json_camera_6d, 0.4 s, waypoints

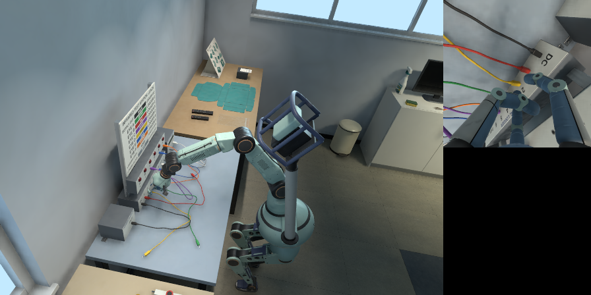R -354 230 1534, -49 64 59, -85 -49 -18, 32, tips 0 27 107, 19 11 147, -20 11 147. Base. Camera 1236, 10 -79 -61
{"arm": {"position": [-0.354, 0.230, 1.534], "rotation": [-0.171, 0.594, -0.786, -0.853, -0.489, -0.184], "gripper": 0.032, "thumb": [0.000, 0.027, 0.107], "index": [0.019, 0.011, 0.147], "middle": [-0.020, 0.011, 0.147]}, "base": [0.000, 0.000, 0.000]}

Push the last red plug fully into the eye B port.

{"arm": {"position": [-0.232, 0.133, 1.576], "rotation": [-0.525, 0.486, -0.699, -0.818, -0.516, 0.255], "gripper": 0.032, "thumb": [0.000, 0.027, 0.108], "index": [0.020, 0.011, 0.147], "middle": [-0.019, 0.012, 0.147]}, "base": [0.000, 0.000, 0.000]}
